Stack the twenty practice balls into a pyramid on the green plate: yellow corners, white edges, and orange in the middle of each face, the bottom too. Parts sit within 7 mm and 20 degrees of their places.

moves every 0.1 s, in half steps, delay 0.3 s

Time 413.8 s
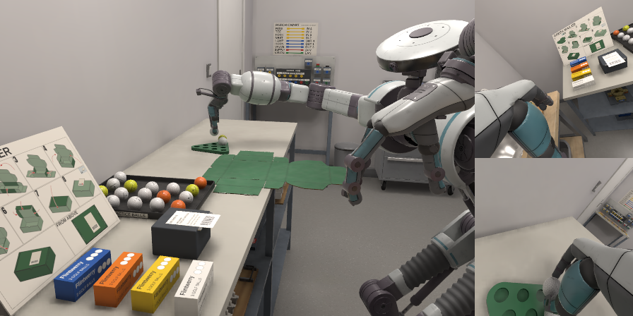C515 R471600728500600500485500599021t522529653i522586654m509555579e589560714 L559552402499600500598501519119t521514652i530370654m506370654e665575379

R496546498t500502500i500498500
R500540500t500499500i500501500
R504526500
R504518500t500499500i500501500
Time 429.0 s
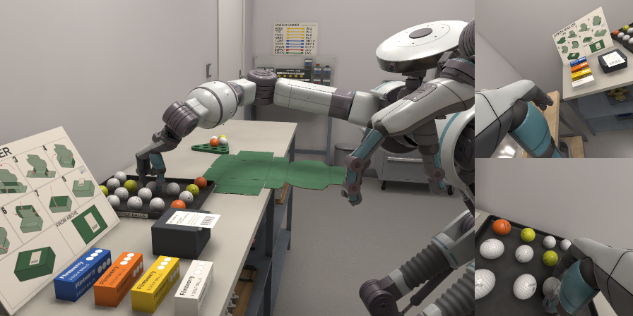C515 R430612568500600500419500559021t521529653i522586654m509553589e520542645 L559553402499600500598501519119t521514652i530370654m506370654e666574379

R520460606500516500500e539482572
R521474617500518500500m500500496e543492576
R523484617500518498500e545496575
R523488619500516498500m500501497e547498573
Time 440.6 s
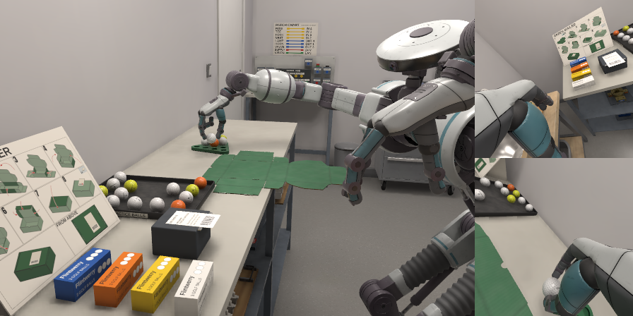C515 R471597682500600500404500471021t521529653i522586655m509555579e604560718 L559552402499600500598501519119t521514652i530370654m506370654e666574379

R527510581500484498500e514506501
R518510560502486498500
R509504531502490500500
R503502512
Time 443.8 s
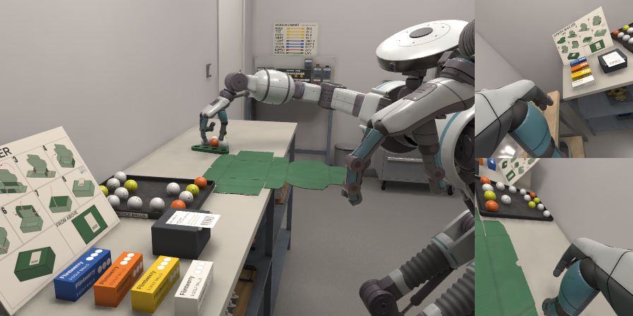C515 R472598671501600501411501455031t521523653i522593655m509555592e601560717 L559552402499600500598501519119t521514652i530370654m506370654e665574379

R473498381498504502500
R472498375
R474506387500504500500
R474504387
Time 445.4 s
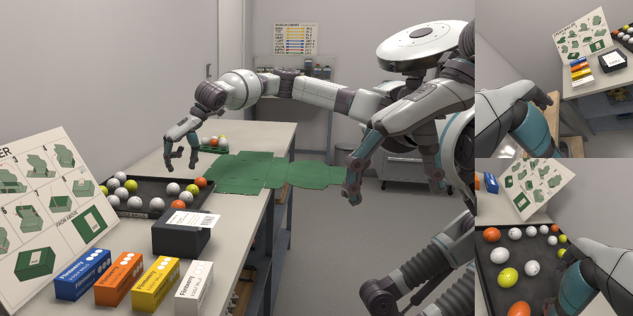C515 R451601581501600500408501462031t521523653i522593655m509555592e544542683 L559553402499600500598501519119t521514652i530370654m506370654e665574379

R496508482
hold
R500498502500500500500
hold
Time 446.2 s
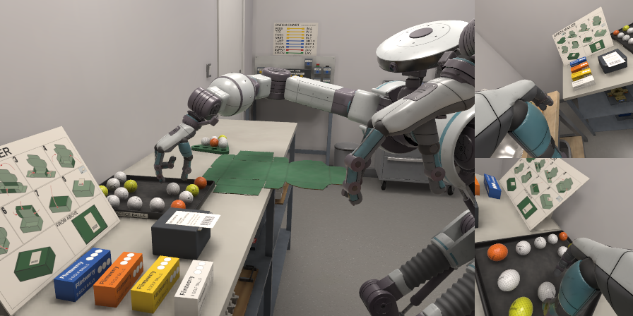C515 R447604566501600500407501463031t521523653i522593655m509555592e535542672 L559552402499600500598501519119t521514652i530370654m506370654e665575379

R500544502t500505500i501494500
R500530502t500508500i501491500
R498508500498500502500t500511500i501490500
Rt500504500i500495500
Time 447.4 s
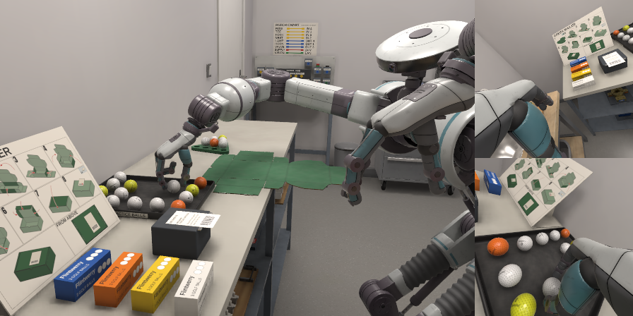C515 R447609567500600500407500463021t521528653i522586655m509554589e535544672 L559553401499600500598501519119t521514652i530370654m506370654e665575379

R513480618500520498500e562508566
R511478620500518498500m500500496e562510562
R511484620502518498500e563510558
R511486620502520500500m500501497e563510554
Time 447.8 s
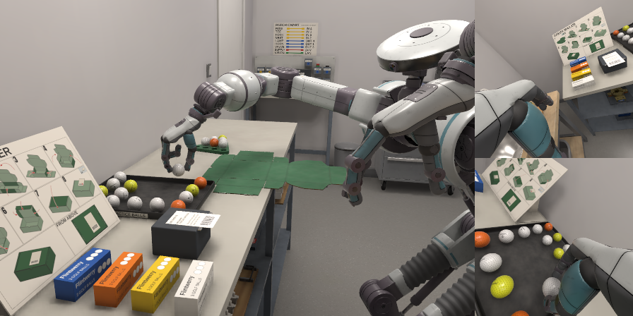C515 R449601585500600500404500473021t521529653i523586655m509554583e544542683 L560553402499600500598501519119t521514652i530370654m506370654e665575379

R511490620502520500500e565512552
R511490620500520500500e564516548
R513496620500520498500e562520544
R513494620500520500500e564520542
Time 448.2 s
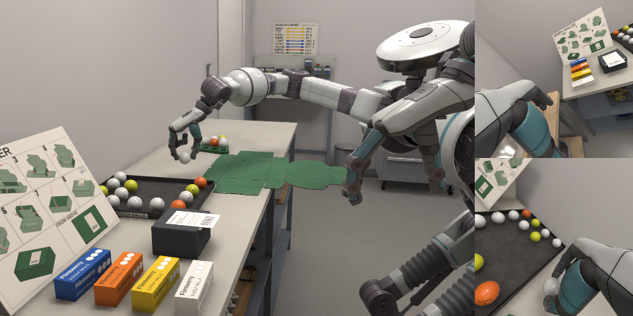C515 R451597609500600500401500486021t521529653i523586655m509555580e557544695 L559552402499600500598501519119t521514652i530370654m506370654e665575379

R513496620502518500500e561524538
R511496620502518500500e559522534
R511500620502520498500e553520529
R511500622500520498500e554516525
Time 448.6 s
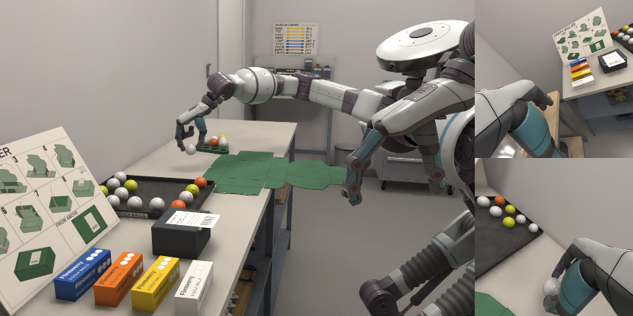C515 R454596634500600499400500500022t521529653i523586655m509555579e570548704 L559553402499600500598501519119t521514652i530370654m506370654e665575379

R511500620500520500500
R513502620502520500500
R513502620502520500500
R511504620502518500500
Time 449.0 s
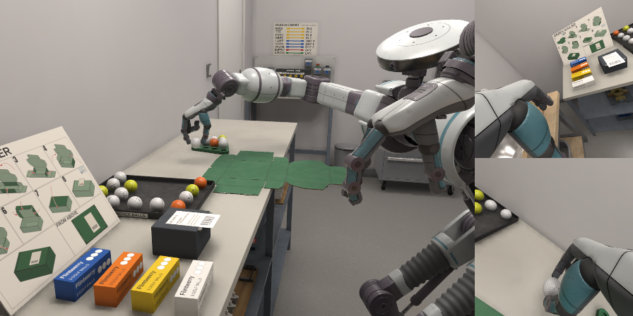C515 R457596658500600499401501513022t521529653i523586655m509555579e582552711 L559553402499600500598501519119t521514652i530370654m506370654e665575379

R511504620500518500500
R511508620502520500500
R511508614502520500500
R510512605502520500500
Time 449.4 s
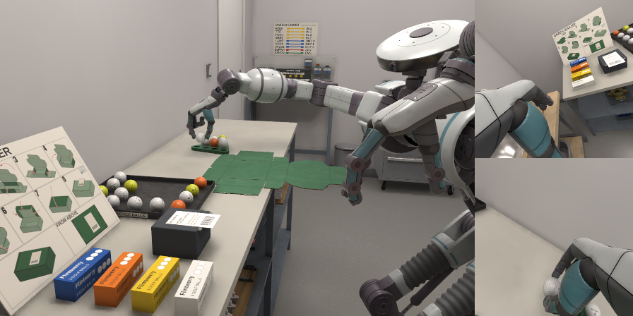C515 R459597682500600499403500526022t521529653i523586655m509555579e592556715 L559552402499600500598501519119t521514652i530370654m506370654e665575379

R508514583500518500500
R506516561500516500500
R503510530
R501504510
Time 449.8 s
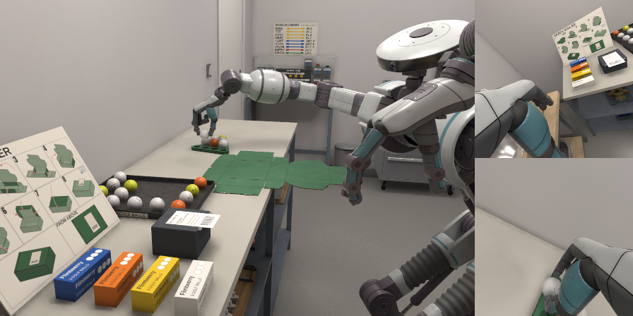C515 R462599705500600499408500539022t521529653i523586655m509555579e598559717 L559552402499600500598501519119t521514652i530370654m506370654e665575379

R498500500502500500500
hold
hold
R496522498502500500500
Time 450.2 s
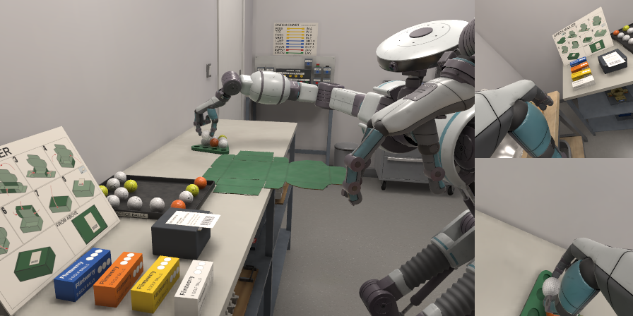C515 R462601711500600499410500544022t521529653i523586655m509555579e600559717 L559552402499600500598501519119t521514652i530370654m506370654e665575379

R494542497t501508499i500492498
R496550498t500503500i500497500
R498540502t500499500i500501500
R502528502
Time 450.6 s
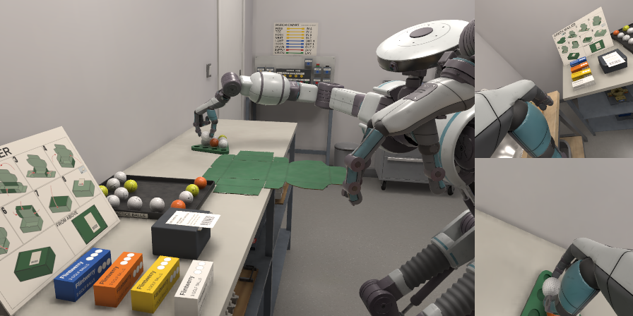C515 R462603710500600500410500544022t521529653i523586655m509555579e599559717 L560552402499600500598501519119t521514652i530370654m506370654e665575379

R502516502t500499500i500501500
R502508502t500499500i500501500
Rt500497500i500503500
Rt500495500i499507500m500499504
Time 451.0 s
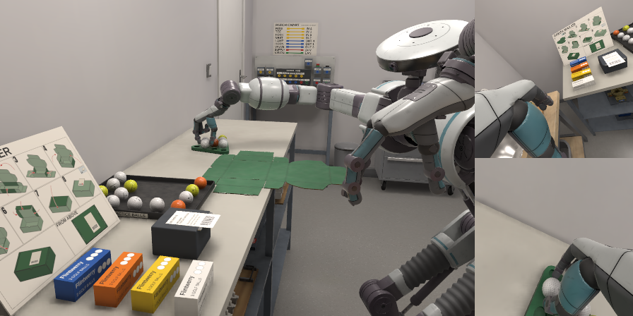C515 R461611711500600500410500544024t521527653i523587655m509555579e599560717 L559552402499600500598501519119t521514652i530370654m506370654e665575379

R500498500i499505499m500499508
R500484498t500498500m500498509
R499470494m499500508
R489456469500502500500m499500506
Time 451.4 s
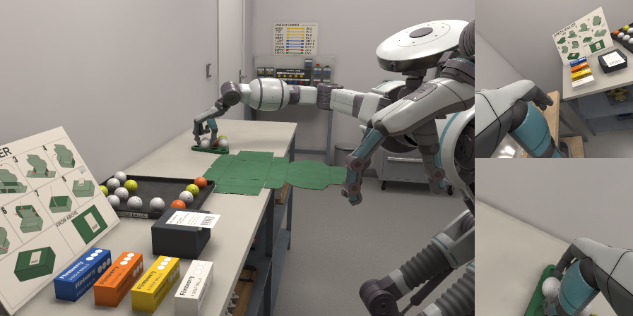C515 R462611711500600500410500544030t521524653i522592655m509555581e600560717 L559552402499600500598501519119t521514652i530370654m506370654e665575379

R478454440500504500500m500501504
R466458410502508500500e445474483 Le500500498
R462472396502510498500
R457476381500510500500
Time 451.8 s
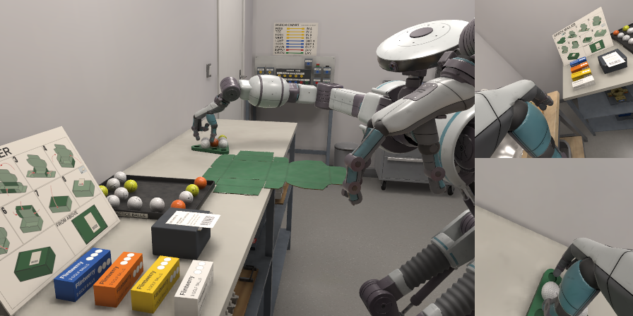C515 R460605707500600500411500545031t521522653i522594654m508554591e599560717 L560552402499600500598501519119t521514652i530370654m506370654e665575379

R456480375500510500500
R461492384500510498500
R459494384500508498500
R459496384500508500500e418466452
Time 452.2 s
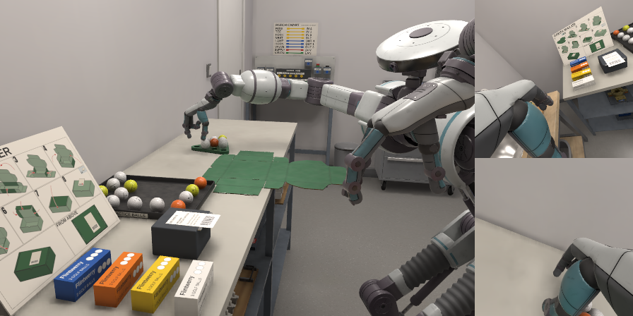C515 R452599686499600501414499550031t521522653i522594654m509554593e586554713 L559552402499600500598501519119t521514652i530370654m506370654e665574379

R459496384500510500500
R459496384500510500500
R459500386500510500500
R459502386500508500500e418476432
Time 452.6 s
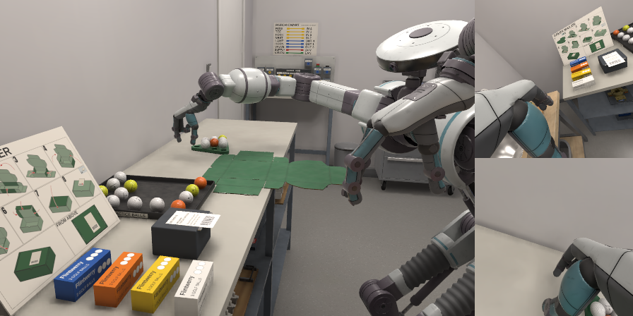C515 R444598663500600501417500556031t521522653i522594654m509554593e571549705 L559552402499600500598501519119t521514652i530370654m506370654e665574379

R459504386500508500500e422474428
R459502384500510500500e421476420
R461506384500510500500e422482414
R459504384500510500500e426484411
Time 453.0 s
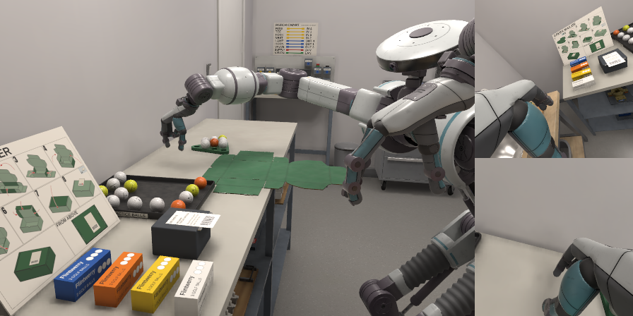C515 R436598640500600500421500561031t521522653i522594654m509554593e554544692 L559552402499600500598501519119t521514652i530370654m506370654e665574379

R459506386500508500500e427490405
R459506384500508502500e431492401
R459510386502510502500e435500397
R459510386502510502500e442500394
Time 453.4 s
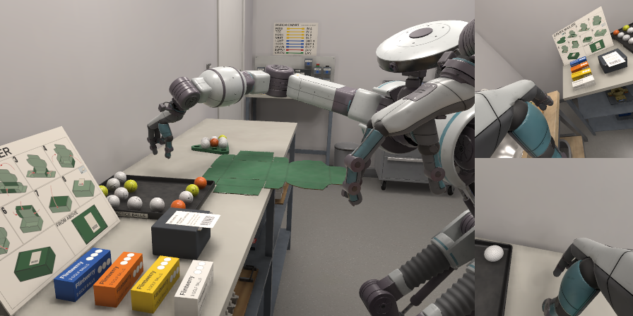C515 R427599617501600500426500567031t521522653i522594654m509554593e538539675 L559552402499600500598501519119t521514652i530370654m506370654e665574379

R459512386500510500500e444506388
R462514390500508500500e450508389
R463514398500508502500e458508392
R471518419500508502500e468508409
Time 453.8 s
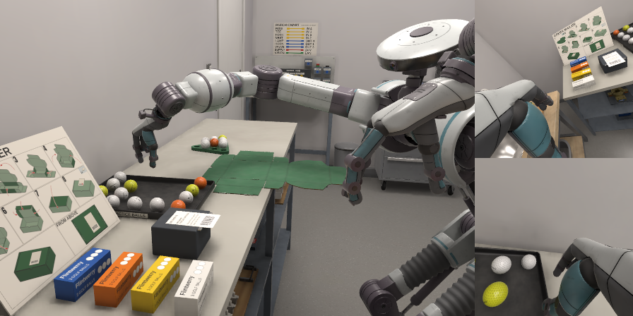C515 R419601593500600501430500572031t521522653i522594654m509554593e525539654 L559553402499600500598501519119t521514652i530370654m506370654e665574379

R479520442500508502500
R491512471
hold
R500500502
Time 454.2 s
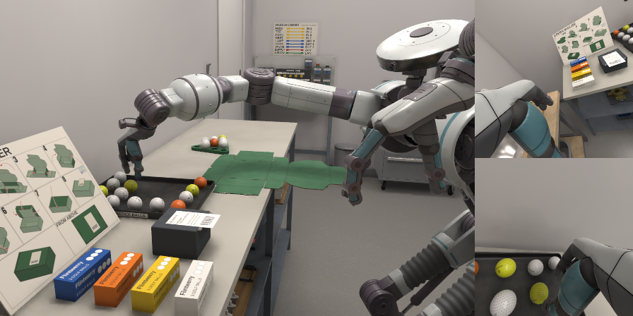C515 R412604574501600501435500576031t521522653i522594654m509554593e516540633 L559553401499600500598501519119t521514652i530370654m506370654e665574379

hold
hold
R500520498
R502538498t500502500
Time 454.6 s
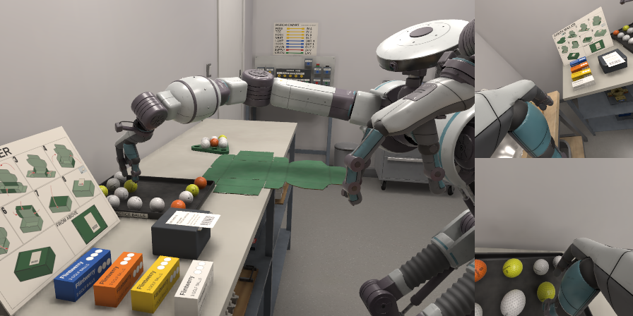C515 R411605572500600500436500577031t521522653i522594654m509554593e515541629 L559552402499600500598501519119t521514652i530370654m506370654e665574379

R502542498t500505500i500496500
R500526500t500508500i501493500
R500512500t500510500i501490500
Rt500499500i500500501
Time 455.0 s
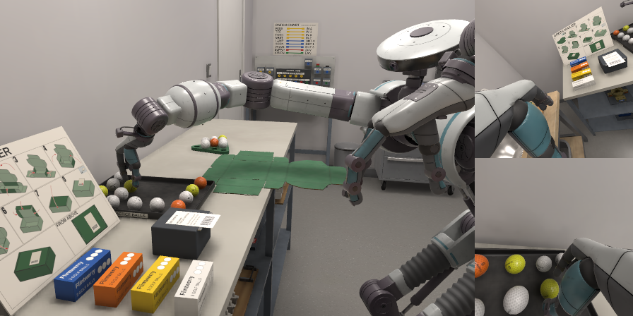C515 R412610572500600501435500576030t521523653i522593654m509554593e514543629 L560553401499600500598501519119t521514652i530370654m506370654e665575379

Rt500502500i500498500m500500499
R500500500t501506499i501494499m500499496
R500488500t501509498i501491498
R501474506m500500496
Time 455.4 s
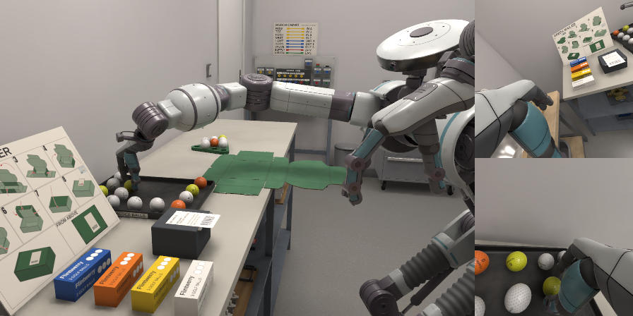C515 R412612572500600501436499576023t521528653i522589655m509554593e514545629 L560552402499600500598501519119t521514652i530370654m506370654e665575379

R508456527498502500500t501511498i502489498m500500496e508474523
R515450556498506500500m500500496e518468548
R522452582500508500500i501490498m500500496
R527466601500510498500m500500496
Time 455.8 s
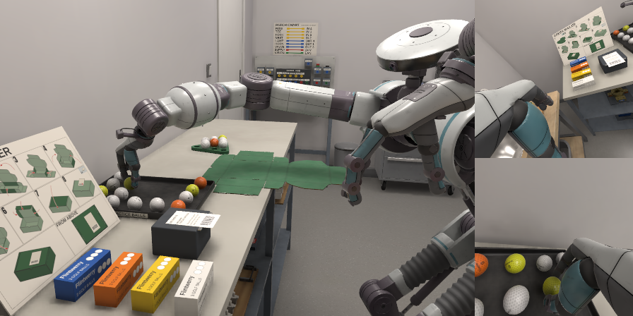C515 R412609573500600501436499576021t521530653i522587654m509554588e514544629 L559553401499600500598501519119t521514652i530370654m506370654e665575379

R528476607500512498500e534490584
R530482609500512498500m500500496e536490582
R532484609500512498500e539492580
R530484609500512500500e539494576
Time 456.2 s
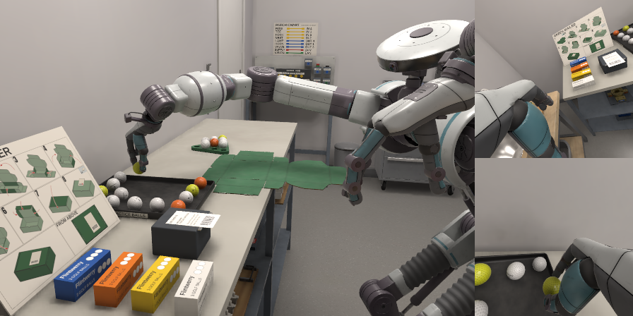C515 R416601589500600500440500580020t521530653i522587654m509554583e519540642 L560552402499600500598501519119t521514652i530370654m506370654e665575379

R530490611500512500500m500502499e543500576
R530492611500512498500e544498570
R530492611500512498500
R530494609500512498500
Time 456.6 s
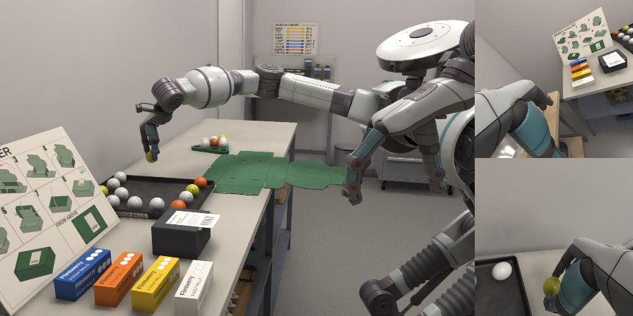C515 R423598611499600500447500585020t521530653i522587654m509554579e527538658 L560552402499600500598501519119t521514652i530370654m506370654e665575379

R530496611502512500500
R530496611500512500500e550502561
R530498611500512500500
R530496611500512498500
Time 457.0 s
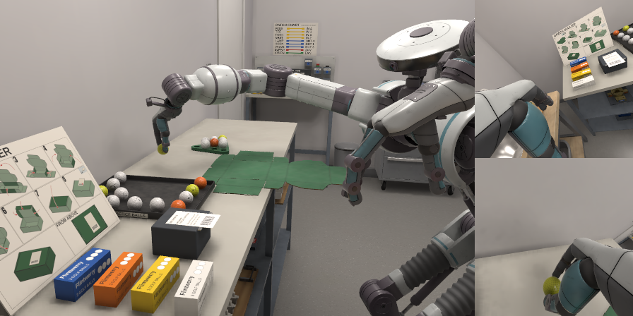C515 R429596634500600500454500589021t521530653i522587654m509556579e536539673 L559553402499600500598501519119t521514652i530370654m506370654e665575379

R532498609502512498500
R530500609502512500500e552508549
R530502609500512500500
R530500609500512500500
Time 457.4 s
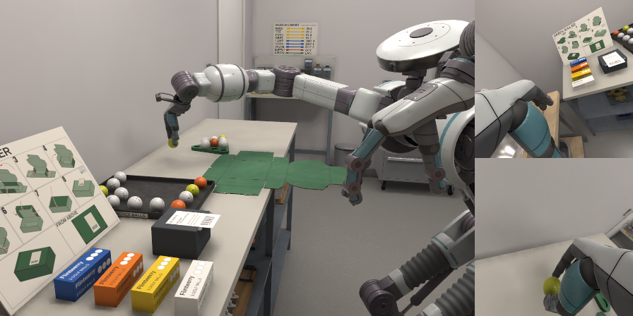C515 R435596656500600500462500592021t521530653i522587654m509556579e546540685 L560552402499600500598501519119t521514652i530370654m506370654e665575379

R532502611500512500500
R530504611502512500500e547512537
R530506611502512500500e543508532
R530506609502512500500
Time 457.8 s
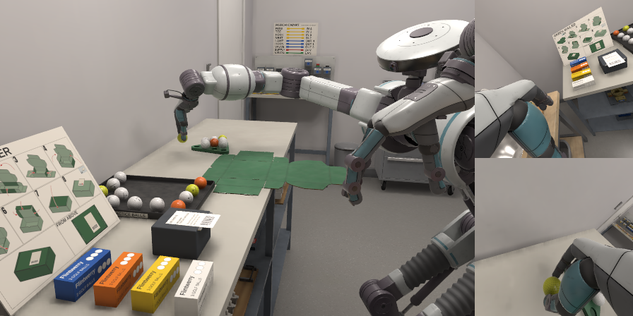C515 R441596678500600500470500595021t521530653i522587654m509556579e556543694 L560552402499600500598501519119t521514652i530370654m506370654e665575379

R528508605500512500500
R527512597500512500500
R521516576500510500500
R515516556502508500500
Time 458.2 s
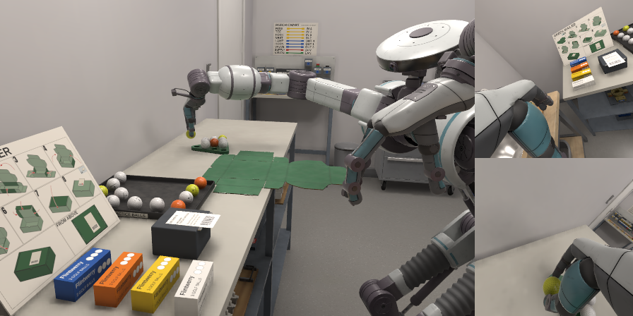C515 R448597701500600500478500598021t521530653i522587654m509556579e565546701 L559552402499600500598501519119t521514652i530370654m506370654e665575379

R507510529502506500500
R503504510
hold
hold
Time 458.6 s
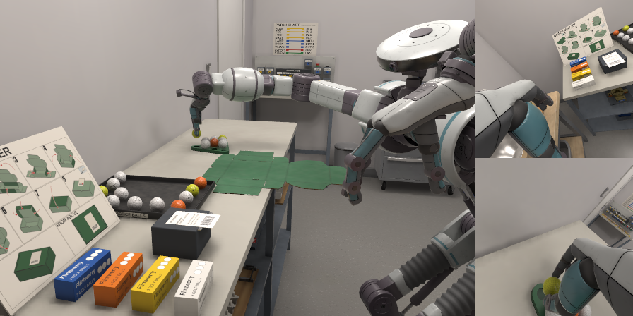C515 R452600715500600500484500599021t521530653i522587654m509556579e570549704 L559552402499600500598501519119t521514652i530370654m506370654e665575379

hold
R496520498e498498498
R492540495500498500500t500508499i501492499e496502498
R494548497t500503500i500497500e494504497
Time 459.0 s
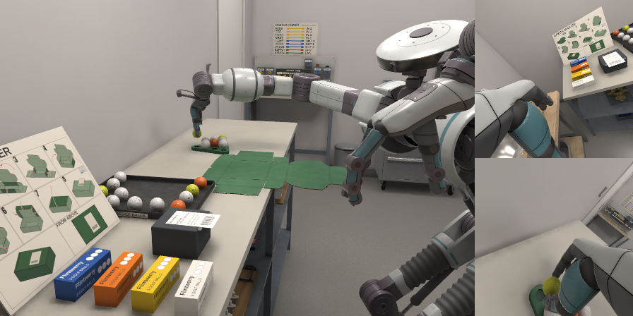C515 R452600716500600500485500599021t521530653i522587654m509556579e571549705 L559552402499600500598501519119t521514652i530370654m506370654e665575379

R500540498t500499500i500501500e502508502
R504526500
R504516500t500499500i500501500
Rt500499500i500501500
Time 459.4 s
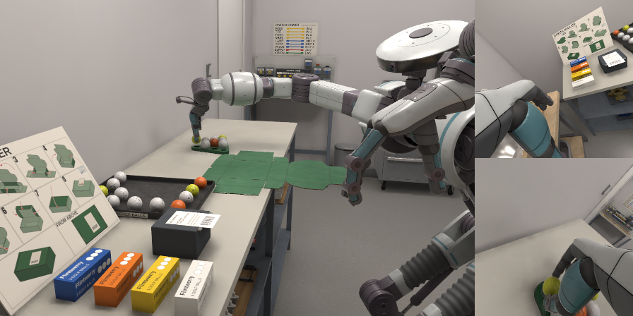C515 R451608715500600500484500599022t521529653i522588655m509556579e570550704 L559553402499600500598501519119t521514652i530370654m506370654e665575379

Rt500496500i499503500m500500501
Rt500496500i499505500
R500498500t501496500i500503500m500499502
R500486500t500497500i500501500m500499506
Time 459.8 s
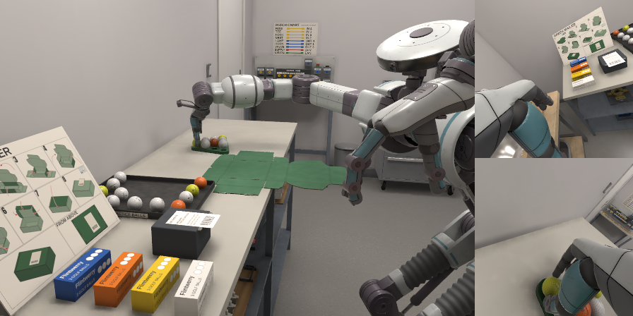C515 R451610715500600500484500599025t521528653i522590655m509556579e570551705 L560552402499600500598501519119t521514652i530370654m506370654e665575379

R499472494m500498509
R493458469500498500500t500499500m500499509
R486454440500494500500m500500507
R476458411500490500500
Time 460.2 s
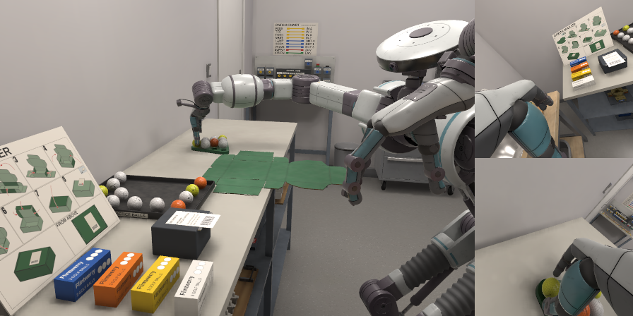C515 R451609715500600500484500599030t521523653i522593655m509555584e570551705 L559552402499600500598501519119t521514652i530370654m506370654e665575379

R472470395500488498500e466480475
R471480387500486498500e459478470
R471486385500486500500e459476468
R471488385498486500500
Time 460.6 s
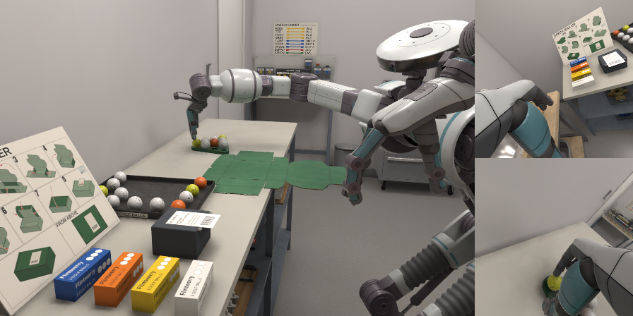C515 R448601702500600500480500598030t521523653i522593655m509554592e567548703 L560552402499600500598501519119t521514652i530370654m506370654e665574379

R471490385498486500500
R471494385498486500500m500500501
R469496385500486500500e452480455
R469496385500486500500
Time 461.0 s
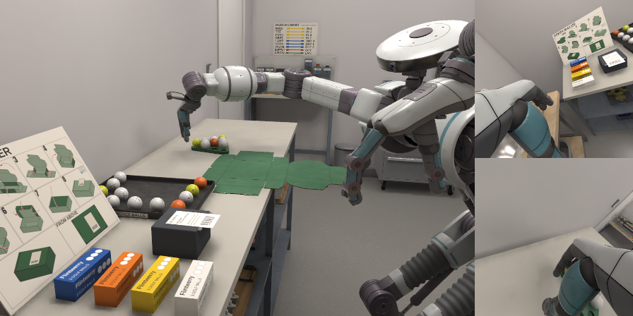C515 R442597679500600500470500595030t521523653i522593655m509554592e559544696 L560552402499600500598501519119t521514652i530370654m506370654e665574379

R471494385500486500500
R473498385498486500500
R471500387498486500500e451484443
R469500387500486500500
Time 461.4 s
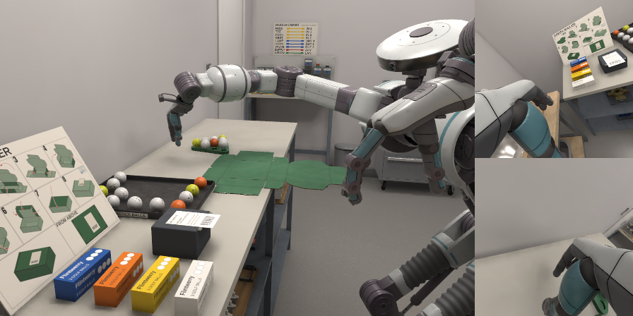C515 R436596656500600500461499592030t521523653i522593655m509554593e549541687 L559552402499600500598501519119t521514652i530370654m506370654e665574379

R469500385500486500500
R471502383500486500500
R471502385498486500500e454492431
R471502385498486500500e457488428
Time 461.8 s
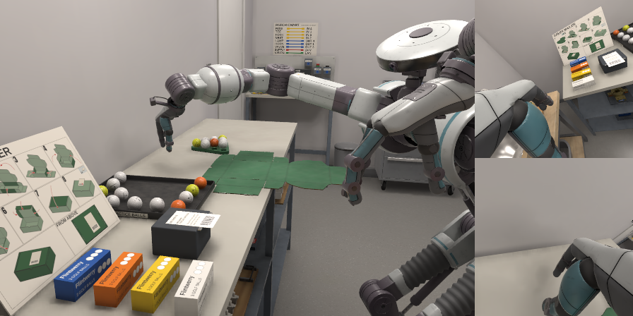C515 R429596633500600500452500588030t521523653i522593655m509554593e539538676 L559552402499600500598501519119t521514652i530370654m506370654e665574379

R471502387500486502500e457494426
R471506385500486502500e457500422
R471506385500486502500e461498420
R471508385500486500500e462502414
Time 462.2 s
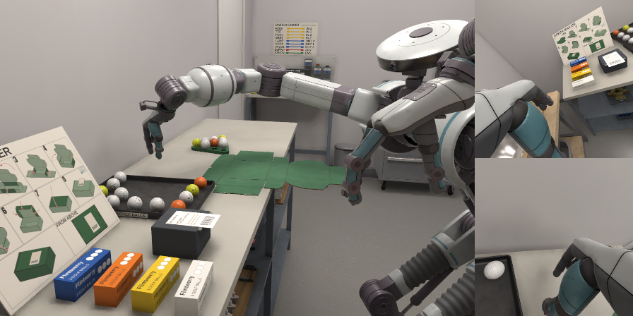C515 R423597609501600500444501583030t521523653i522593655m509554593e529537662 L559552402499600500598501519119t521514652i530370654m506370654e665574379

R471506385500486500500e464506412
R471508385500486502500e468508413
R471510387498486502500e470510411
R472512391500486502500e478512412
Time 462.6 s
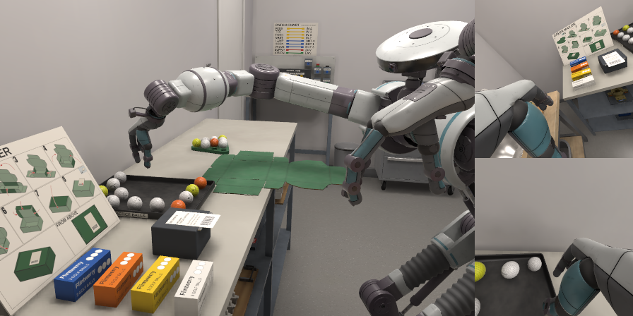C515 R417598586501600500436500577030t521523653i522593655m509554593e521537645 L559552402499600500598501519119t521514652i530370654m506370654e665575379

R473514399500486502500e480510416
R479516420500488502500
R485518444500490502500
R493510471
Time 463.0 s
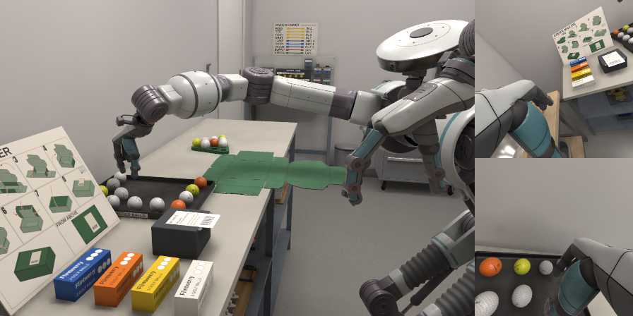C515 R411600564501600500429500571030t521523653i522593655m509554593e515539627 L559552402499600500598501519119t521514652i530370654m506370654e665574379

R497504492498496502500
hold
hold
R500500498500500500500
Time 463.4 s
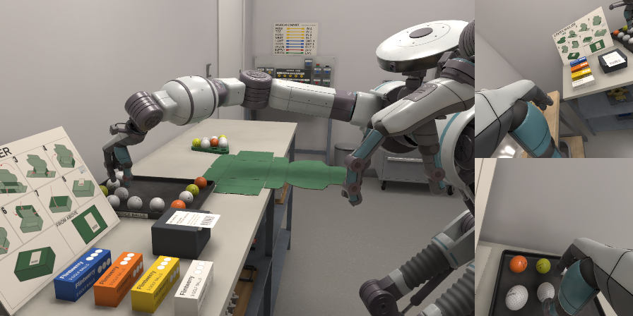C515 R409603553500600501425500566030t521523653i522593655m509554593e512541616 L559553401499600500598501519119t521514652i530370654m506370654e665574379

R500512498
R500530498
R498540500
R498534502
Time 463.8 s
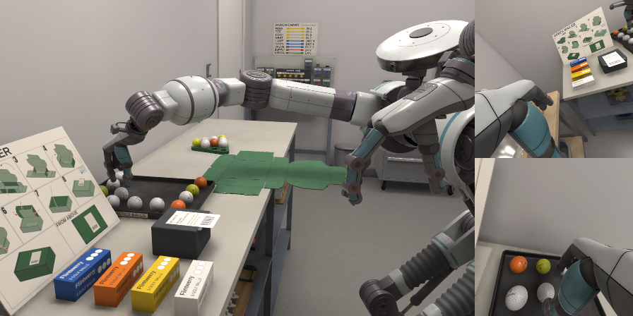C515 R409603553500600500425500566030t521523653i522593655m509554593e512541616 L559552402499600500598501519119t521514652i530370654m506370654e665575379

R500524502t500504500i500496500
R500516500t500507500i501493500
R500508500t500510500i501490500e498498496
Rt500504500i501495500
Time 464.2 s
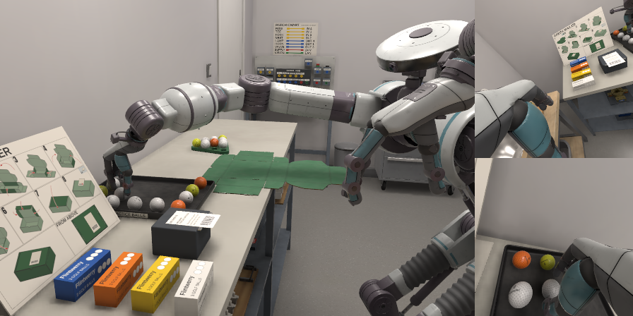C515 R408610553500600500425500566030t521523653i522593655m509554593e512545616 L559553402499600500598501519119t521514652i530370654m506370654e665575379

Rt500499500i500499500
Rt500503499i500496499m500500499
R500494500t501508498i501492498m500499496
R500480500t501511498i501490498
